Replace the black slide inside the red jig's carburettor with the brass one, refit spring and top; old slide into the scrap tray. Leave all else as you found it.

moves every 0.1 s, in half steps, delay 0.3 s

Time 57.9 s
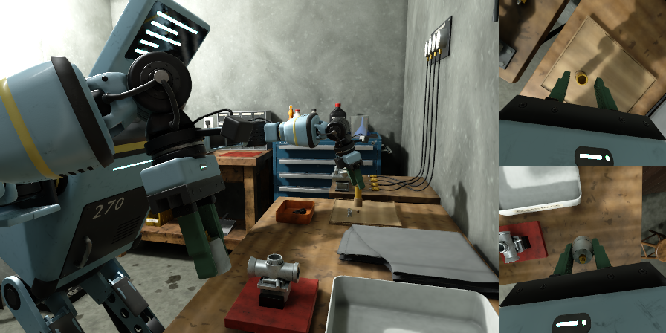C510 R489546343528595483476489403034e405518329 L595573543536593504511500401046e504525570

hold
L500500500500500500470
hold
hold
hold
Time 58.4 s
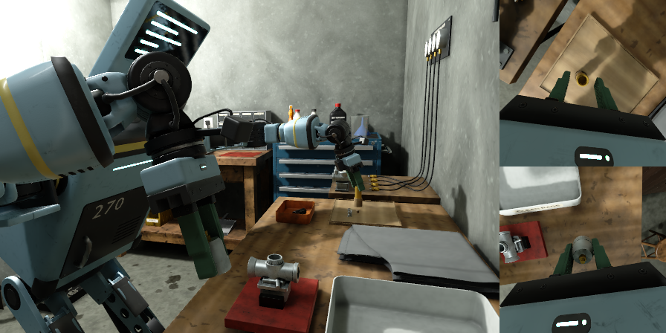C510 R489546343528595483476489403034e405518329 L595575543536593504511500401046e504526570

hold
hold
L500500500500500500493
hold
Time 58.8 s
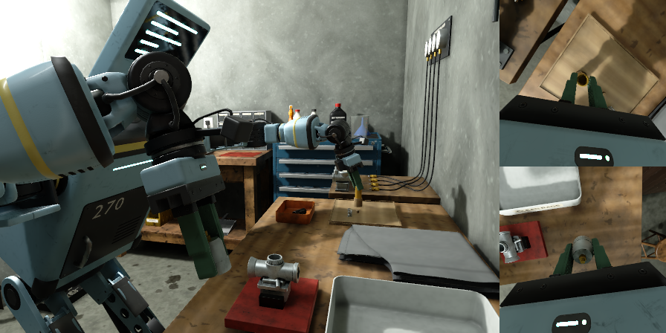C510 R489546343528595483476489403034e405518329 L595575543536593504511500401021e504526570

hold
hold
L500500500500500500504
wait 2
L500496500
L500488500
L500474500
L498460498500502500500
L494444491500504500500
L489434480500506500500
L480426464500512500500
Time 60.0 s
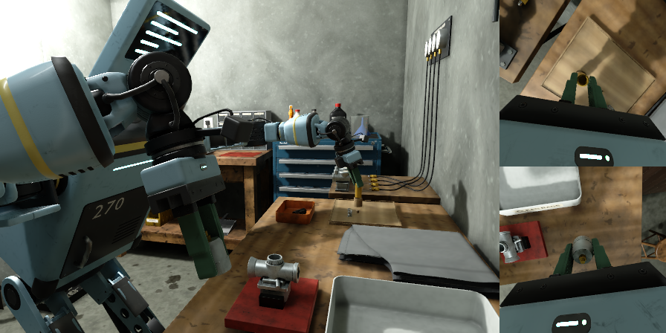C510 R489546343527595483476489403034e405518329 L595571543536593504511500401021e504525570

L470426447500516500500
L463438435500520500500e499472496
L456454424500520500500
L452474414500520500500
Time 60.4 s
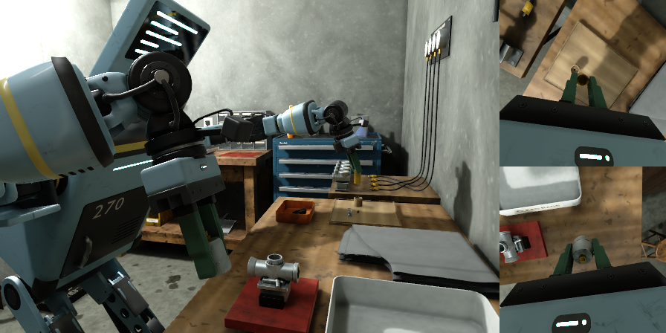C510 R489546343527595483476489403034e405518329 L592556537536593502504500400021e504521570

L447492407500520500500
L446500405500522502500
L446500405500522502500
L446500404500520500500e511488477
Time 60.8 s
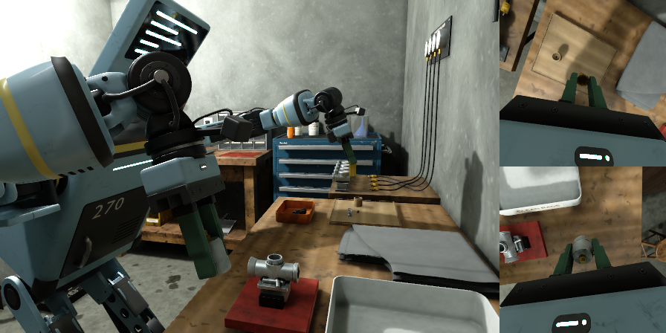C510 R489546343527595483476489403034e405518329 L582548520537593496489500401021e504517569

L444500404498520500500
L444500404498520500500
L446502405500520500500
L446500404500520500500
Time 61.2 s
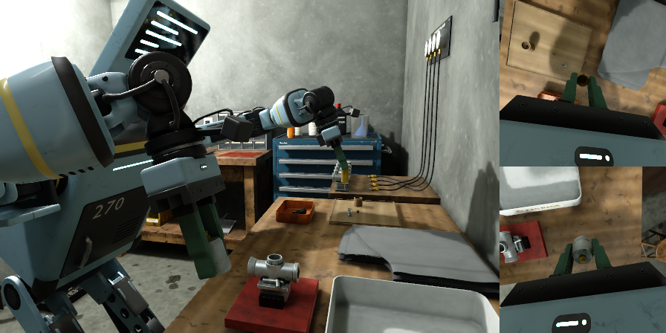C510 R489546343527595483476489403034e405518329 L571548499536593491474501403021e506516565

L446500404500520502500
L446500405500522502500e518488445
L446500405500522500500e516486443
L444498404498520498500e515490439
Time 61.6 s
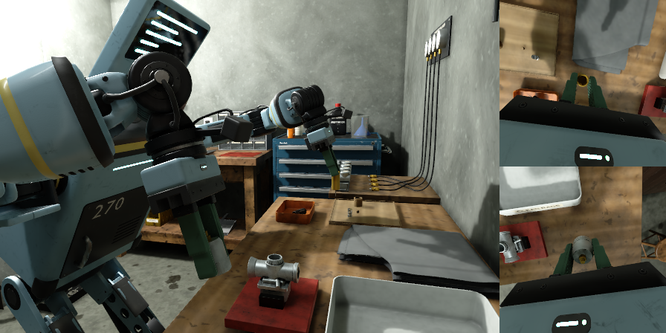C510 R489546343527595483476489403034e405518329 L559548478534593485460500409021e510514556

L444500404498520500500e514490433
L446500405500520500500
L446500405500520500500
L446500405500520500500
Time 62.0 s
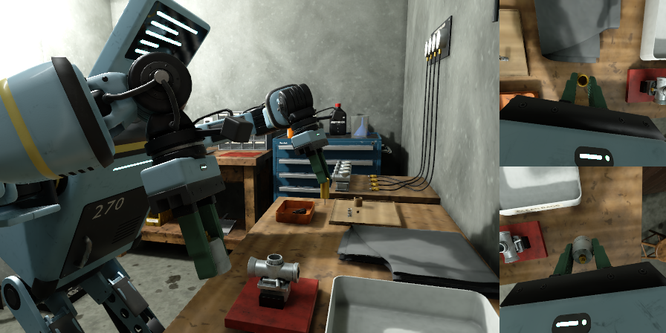C510 R489546343527595483476489403034e405518329 L547548457531593480446500416021e514512544

L446498404500522500500
L444498404498522500500
L444500404498520500500
L444500406500520500500e486490419
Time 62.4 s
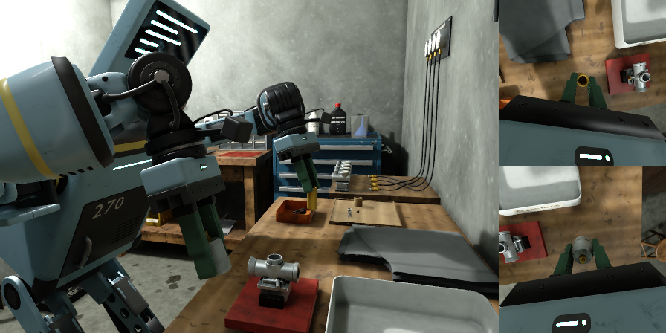C510 R489546343527595483476489403034e405518329 L535548436527593476434501425021e516511527

L446500405500520500500
L447500407498520500500
L449500411498520500500
L460506429500516500500
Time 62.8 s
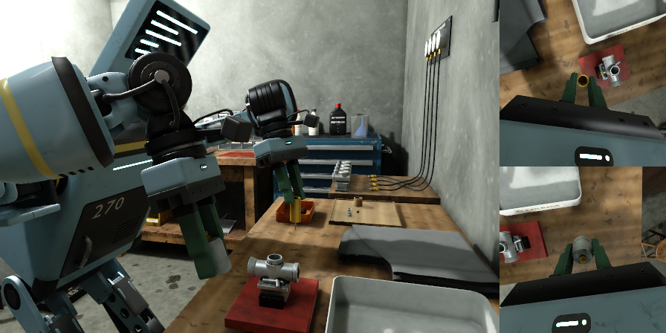C510 R489546343527595483476489403034e405518329 L523548415523593472423500437021e514509509

L471512451500510500500
L486512474
L496510491
hold
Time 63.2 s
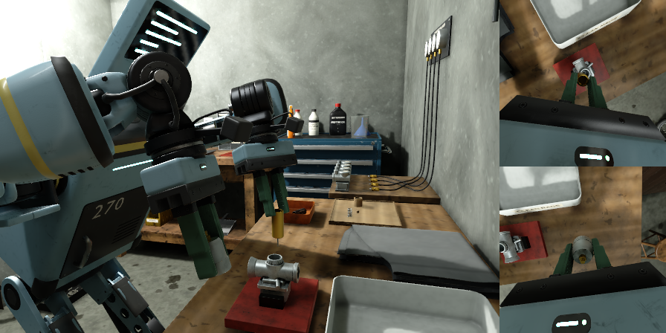C510 R489546343528595483476489403034e405518329 L513549398519593470415500447021e509509492

hold
L500500502
hold
hold
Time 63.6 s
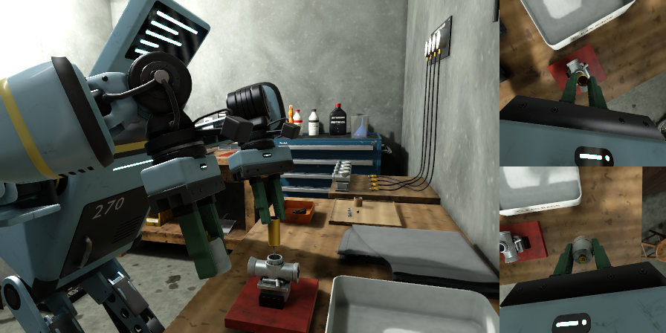C510 R489546343528595483476489403034e405518329 L511551396519593469415500448021e507511489

L500500500500502500500
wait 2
L500500500
L500504500
L500510500
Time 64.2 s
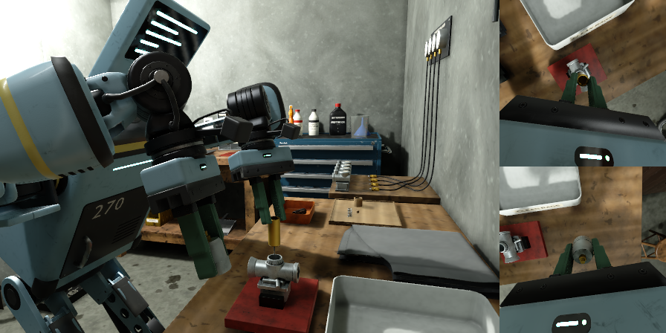C510 R489546343527595483476489403034e405518329 L512551396518593469414500449021e508511489

L500512500
L500510500
L500510500
L498512500
L500512500
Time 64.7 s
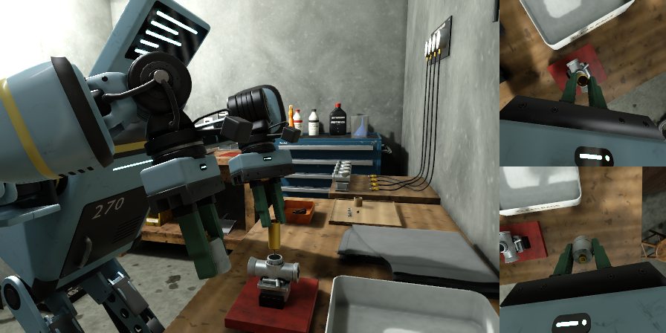C510 R489546343528595483476489403034e405518329 L512553396519593469414500449021e508512489

L500510500
L500510500
L500512500
L500512500
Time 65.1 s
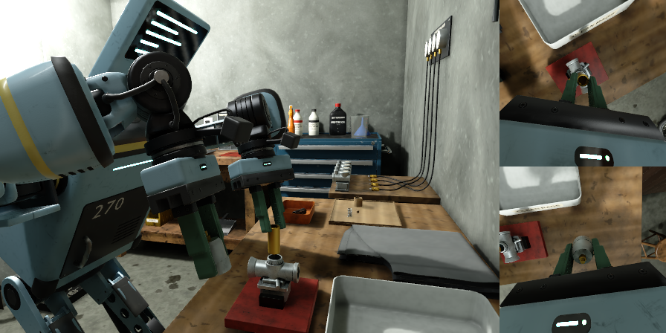C510 R489546343528595483476489403034e405518329 L511555396519593469414500449021e508513489

L500510500
L500510502
L500512500
L500512500
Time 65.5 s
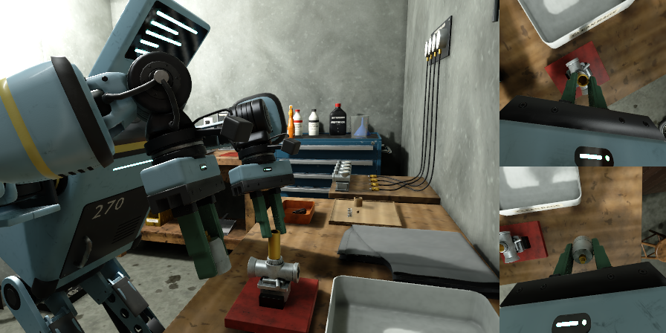C510 R489546343528595483476489403034e405518329 L512558396519593469414500449021e509514489

L498512500
L498510500
L500510500
L500512500
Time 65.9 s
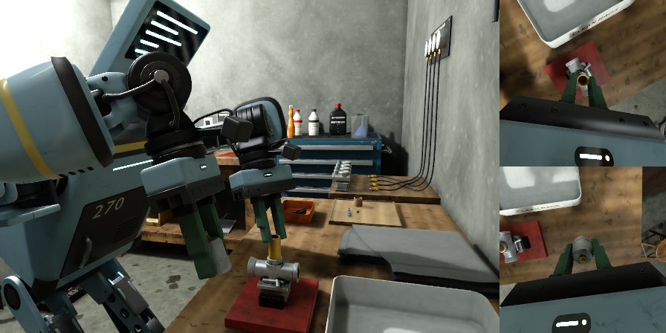C510 R489546343528595483476489403034e405518329 L512560396519593469414500449021e509516489

L500512500
L500510500
L500510500
L500512500
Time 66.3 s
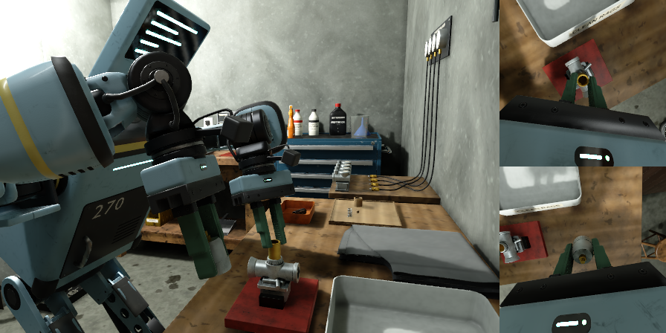C510 R489546343528595483476489403034e405518329 L512563396519593469414500449021e509517490

L500512500
L500510500
L500510500
hold
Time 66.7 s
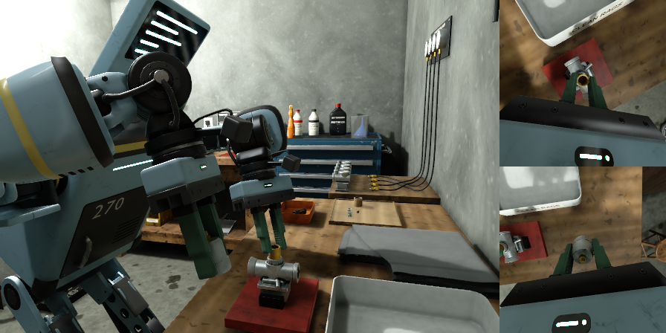C510 R489546343528595483476489403034e405518329 L512565396519593469414500449021e509518490

hold
L500502500500500500513
hold
L500502500
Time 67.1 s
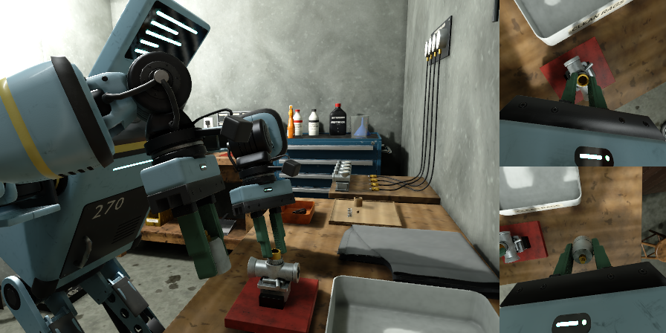C510 R489546343528595483476489403034e405518329 L512567396519593469414500449021e509519490

hold
L500498500
L500490500
L501482504500498500506
L510474516500496500500
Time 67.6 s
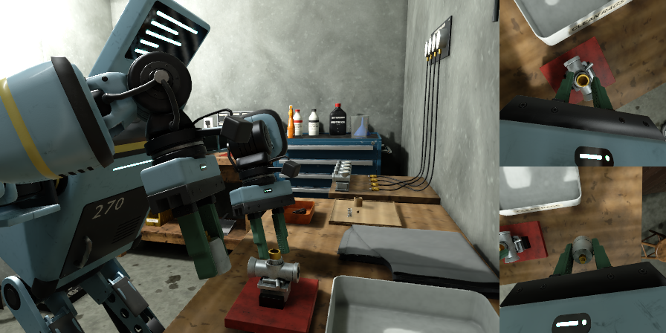C510 R489546343527595483476489403034e405518329 L512567396519593469414500449034e510519490

L520472536500492500500
L536480562500486500500
L547490580500482500500
L553496593500480500500e525492583
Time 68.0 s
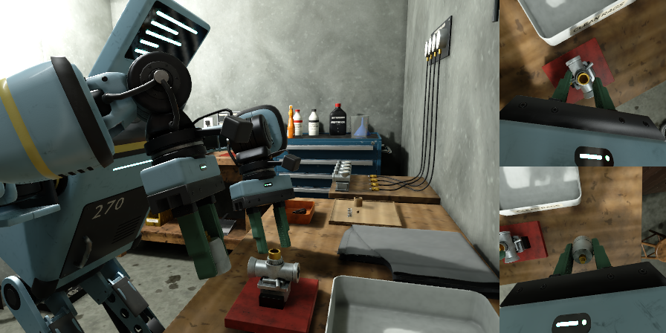C510 R489546343528595483476489403034e405518329 L512564397519593469415500447040e510518491

L556498596500478500500e518494588
L556500596500478500500e513496585
L556502596502478502500
L556498596502480500500
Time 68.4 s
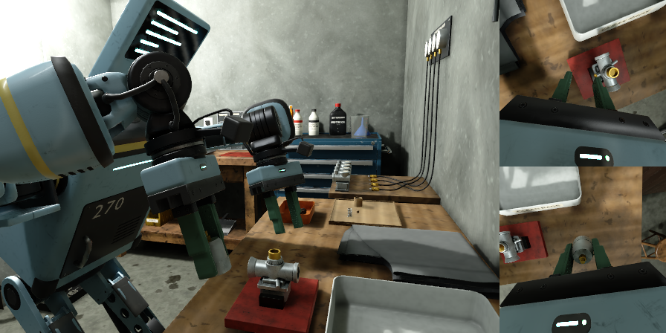C510 R489546343528595483476489403034e405518329 L522561413523593471422500437040e514516506

L557500598500480500500
L557500598500478500500
L556500596500478500500
L556500596502478500500e487500571
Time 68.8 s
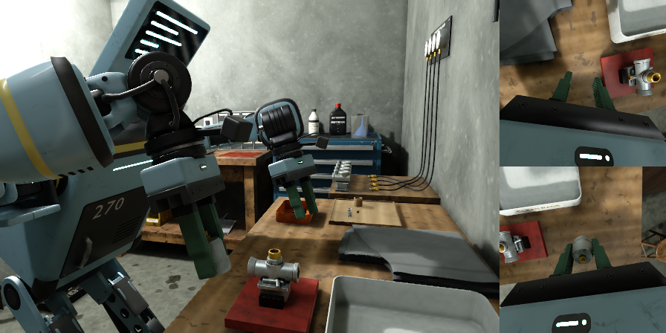C510 R489546343528595483476489403034e405518329 L534561434527593476433500426040e517516525

L556500596502478500500e484496567
L556500596500478500500
L557500598500478500500
L557500598500478500500
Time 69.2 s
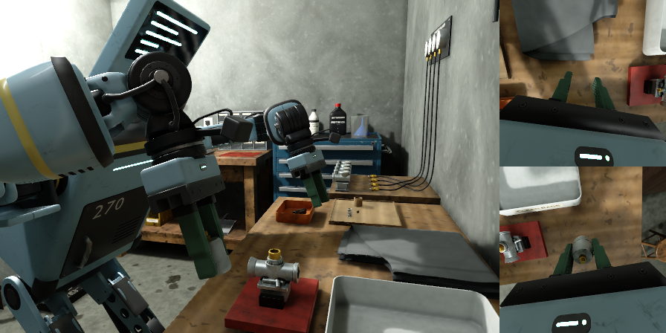C510 R489546343528595483476489403034e405518329 L546561456531593480446500416040e515517542

L556500596500480500500
L556502596502480500500
L556502596502478500500e480504539
L553510593500478500500e481502535
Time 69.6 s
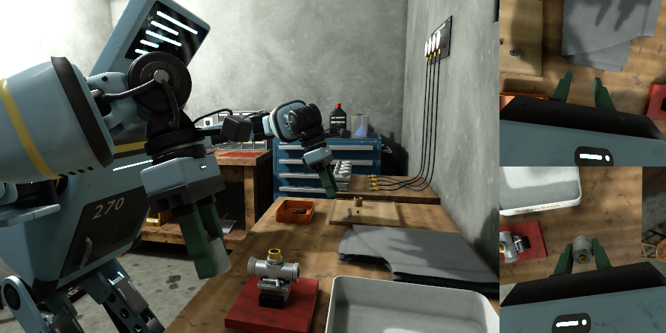C510 R489546343528595483476489403034e405518329 L559561477534593485461500408040e511519556

L550522587500478500500
L544544576500478500500
L537562565500480500500
L529566547500484500500
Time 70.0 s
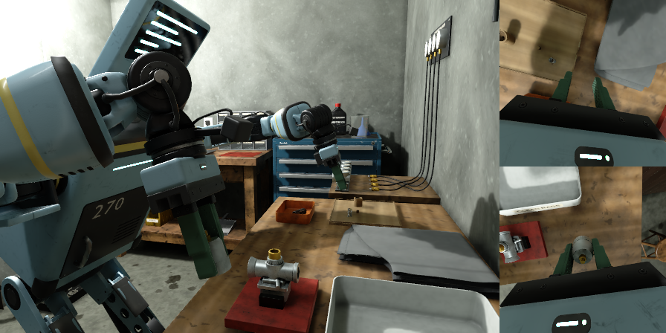C510 R489546343528595483476489403034e405518329 L571562498535593491476500403040e507520565

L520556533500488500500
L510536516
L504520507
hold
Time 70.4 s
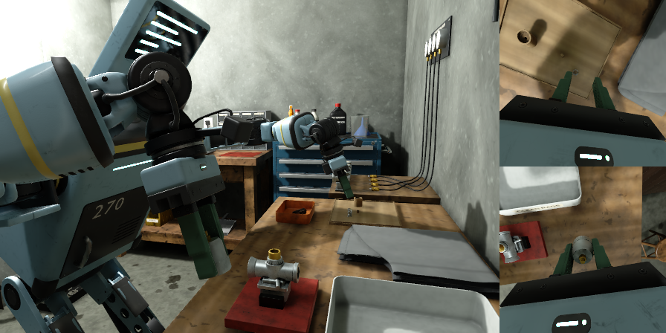C510 R489546343528595483476489403034e405518329 L579573512536593496490500400040e505525569

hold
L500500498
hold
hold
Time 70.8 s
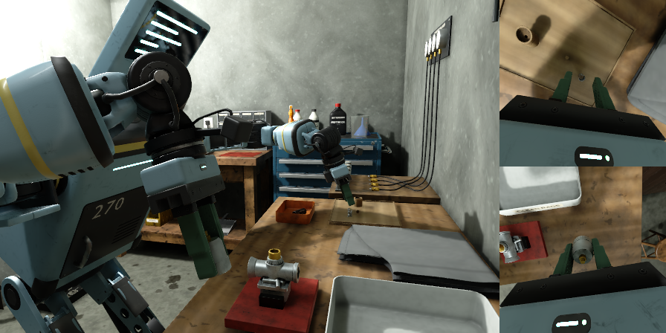C510 R489546343528595483476489403034e405518329 L580579515536593497493500400040e504527570

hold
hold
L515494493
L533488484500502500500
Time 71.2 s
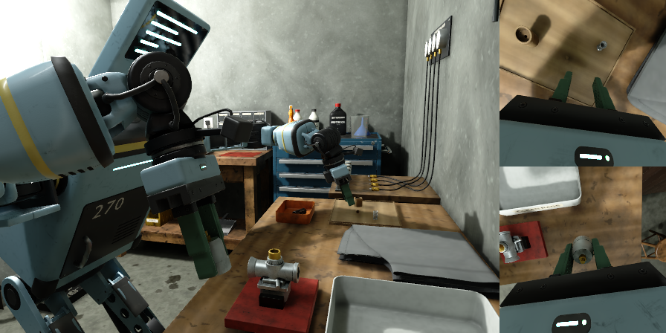C510 R489546343528595483476489403034e405518329 L580579515536593497493500400040e504527570

L550492477500504500500
L556498473502504500500e529494444
L543506480
L523508491500502498500
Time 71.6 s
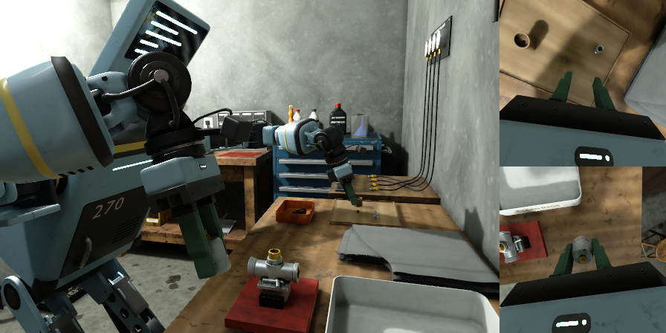C510 R489546343528595483476489403034e405518329 L583578513536593497492500400040e506526566

L508510498
hold
hold
hold
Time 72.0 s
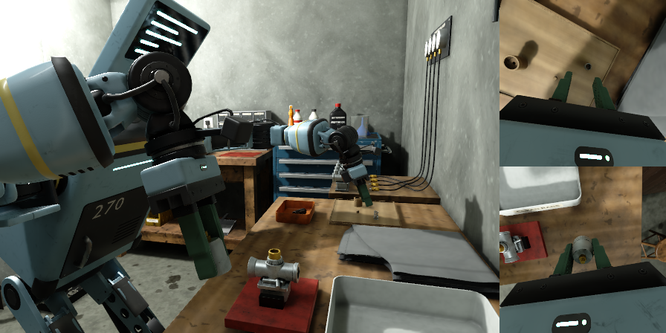C510 R489546343527595483476489403034e405518329 L592579509536593497490501401040e511526557

L509496496
L519492494
L526494488500502500500
L526498488
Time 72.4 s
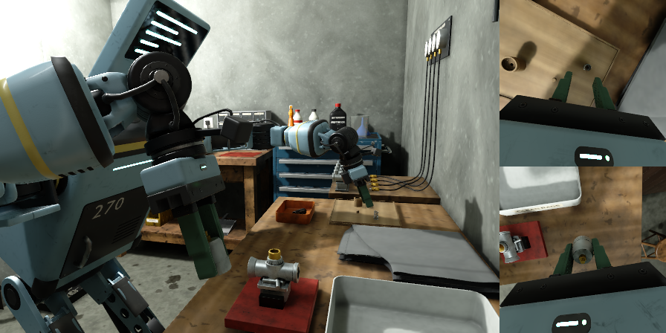C510 R489546343528595483476489403034e405518329 L593579509536593496490500401040e511527557

L519504492
L509506496
L504506499
hold
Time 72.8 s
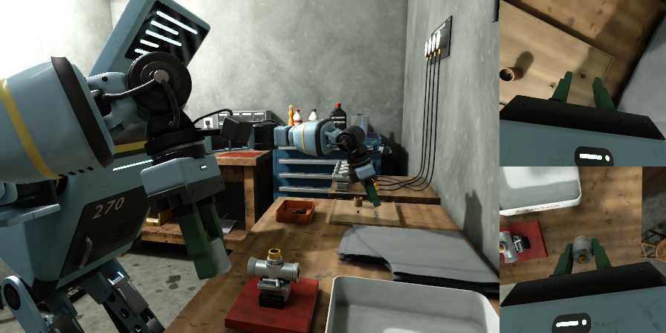C510 R489546343527595483476489403034e405518329 L598578506536593496489500401040e513526552

hold
hold
L498510500500500500487
L498520500
L500530502
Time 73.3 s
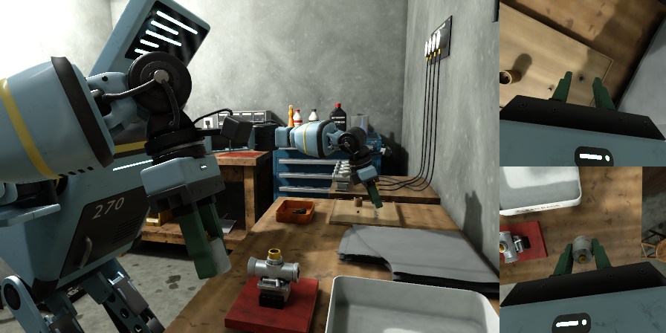C510 R489546343528595483476489403034e405518329 L599579506536593496489500401040e514527550

L500532502
L500524500
L500514498
L500506498
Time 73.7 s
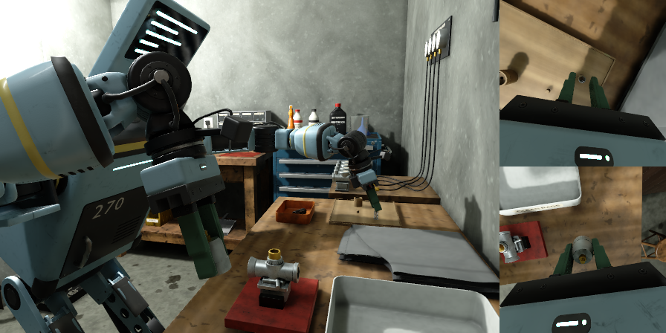C510 R489546343528595483476489403034e405518329 L599583506536593496489500401027e514529550

L500502500
hold
L500500500500500500483
hold
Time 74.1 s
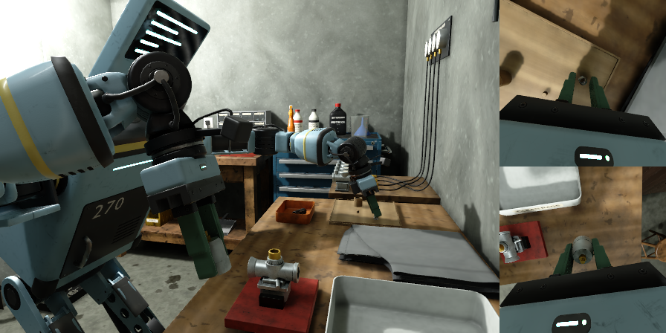C510 R489546343528595483476489403034e405518329 L598587506536593496489500401027e514530550

hold
hold
hold
L500500500500500500495
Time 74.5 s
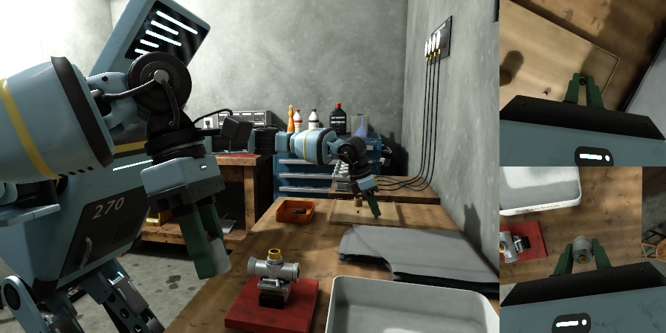C510 R489546343528595483476489403034e405518329 L599587506536593496489500401014e514530550

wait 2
L500490500
L500476500
L497456497500502500500
L492440492500504500500
L483428479500508498500
L472422465498512498500
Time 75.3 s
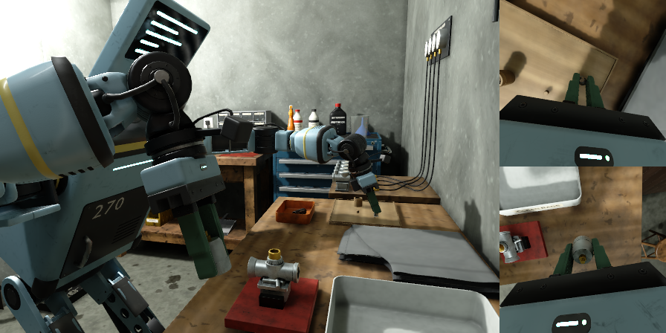C510 R489546343527595483476489403034e405518329 L598583506536593496489500401014e514529550

L463420453497516497500e492464512
L457426444497518495500e495466507
L448446434497520497500e495476503
L440464425497520497500
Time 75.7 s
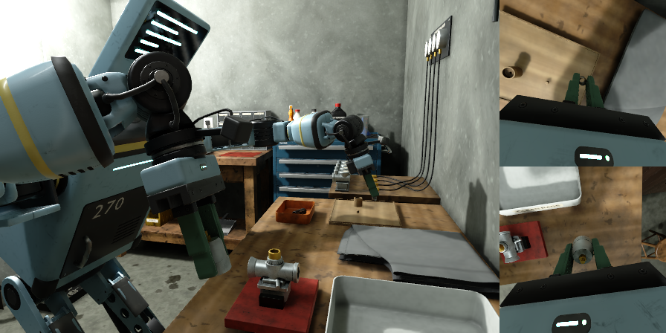C510 R489546343527595483476489403034e405518329 L594567500537592492482499402014e513524552

L437484420497520497500
L434494414497520497500
L431500413497520497500
L429500413497520495500
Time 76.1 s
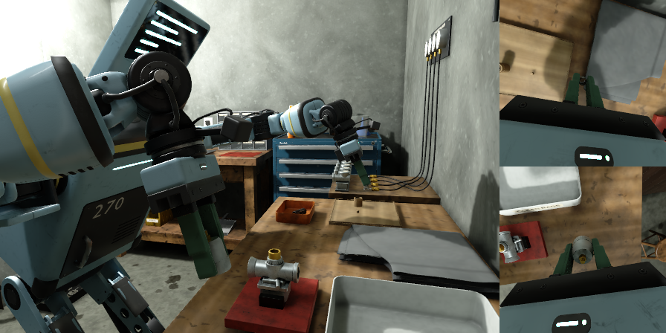C510 R489546343527595483476489403034e405518329 L582557485539591485467498405014e512518553

L429500413497520495500e506492474
L429500413497518497500
L431498413495518497500
L431500413495520497500
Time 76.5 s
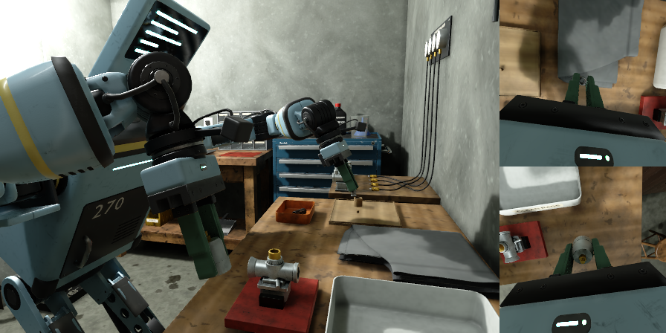C510 R489546343527595483476489403034e405518329 L567556466540589477453498412014e513518549

L431500413497520495500
L429500413497520495500e508492443
L429500413497520497500e506490443
L431498413497520497500e504492436
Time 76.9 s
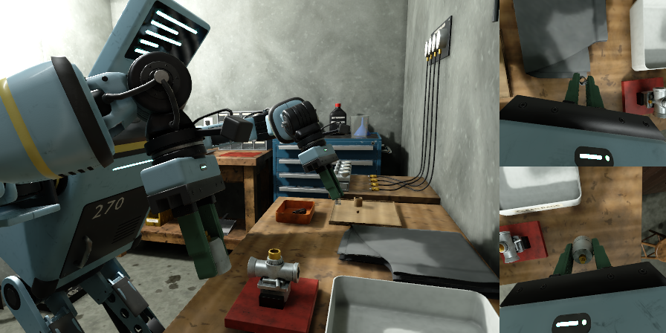C510 R489546343527595483476489403034e405518329 L552556447538587469441497419014e515517541

L431498413497520495500e502496436
L429500413497520495500e500498434
L429498413495520497500e496500429
L429498413495518497500e492496428
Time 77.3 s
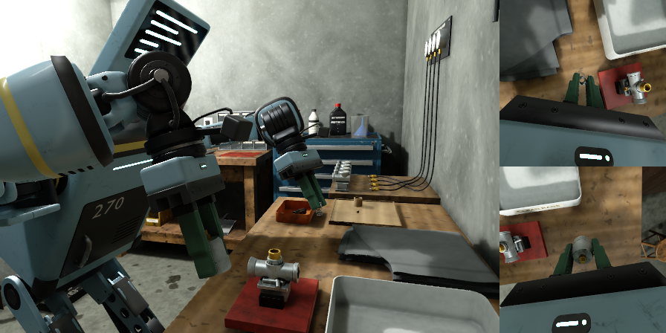C510 R489546343528595483476489403034e405518329 L537556428536585462430498429014e516515528

L432502417497518497500
L437500420497518495500
L449506436497516497500
L463512455498510498500
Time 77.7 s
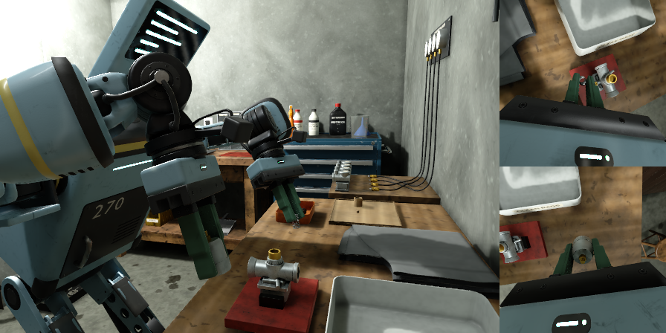C510 R489546343527595483476489403034e405518329 L522556409533583455420499439014e516515512

L480512476498506498500
L494510491
L498508498
hold
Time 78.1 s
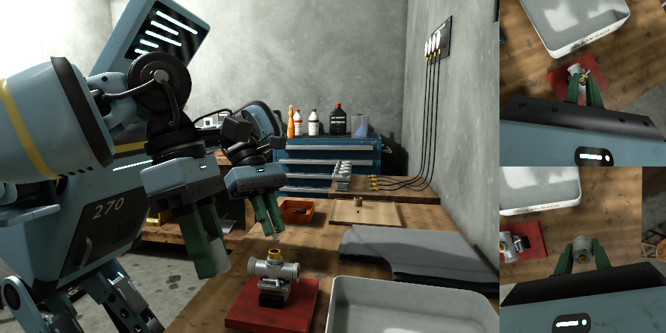C510 R489546343528595483476489403034e405518329 L512558397530582451415500448014e513516500

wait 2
L502502502
L502504502
L500508500
L500508500
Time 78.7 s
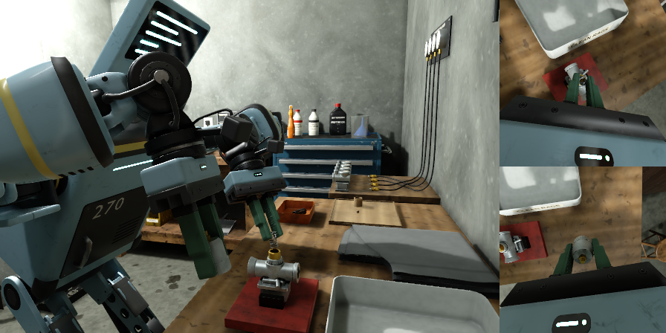C510 R489546343528595483476489403034e405518329 L511559396530581450414500448014e513517499

L498506500
L498504502
L497504505
L497502507
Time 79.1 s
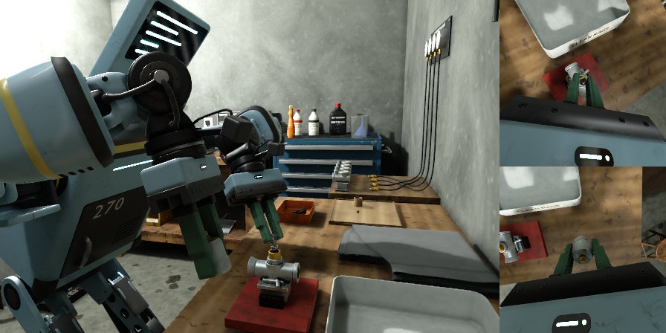C510 R489546343528595483476489403034e405518329 L511560396530581450414500448014e513517499

hold
L497504505502500502500
L498506502507500505500
L500508500512500506500
